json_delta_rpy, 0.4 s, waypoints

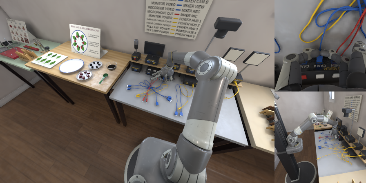R 728 116 19, 6 7 -100, 9 99 8, 0, tips 0 -13 158, 30 113 166, 0 9 161, -30 116 164. Base. Head 16 52. Camera 12 178 701, 59 17 -79, 28 -96 0

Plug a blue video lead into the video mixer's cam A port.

{"arm": {"position": {"x": 7.9, "y": -0.4, "z": 1.1}, "rotation": {"roll": 0.0, "pitch": -0.1, "yaw": 0.4}, "thumb": {"thumb_x": 0.0, "thumb_y": 3.3, "thumb_z": -1.7}, "index": {"index_x": 0.0, "index_y": 6.3, "index_z": -4.9}, "middle": {"middle_x": 0.0, "middle_y": -6.2, "middle_z": -3.2}, "ring": {"ring_x": 0.0, "ring_y": 3.3, "ring_z": -2.9}}, "base": {"forward": 0.1, "left": 0.0, "turn_left": 0.0}, "head": {"pan": 0.1, "tilt": 0.0}}
